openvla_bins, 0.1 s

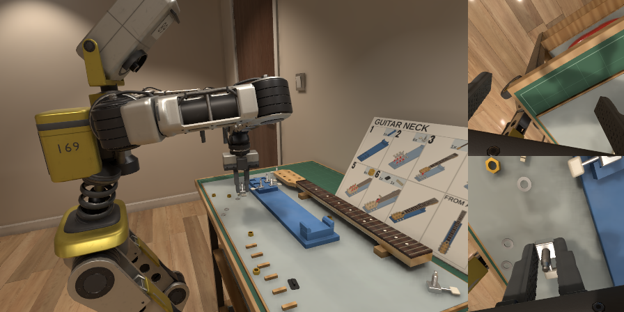R 27 106 876, 7 96 25, 99 -10 9, 19. L -91 -72 1228, 7 96 25, 87 6 -48, 110. Base. Camera 402, -8 -96 -26

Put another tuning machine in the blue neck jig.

132 117 137 129 149 132 0 128 128 128 128 128 128 255 128 128 128
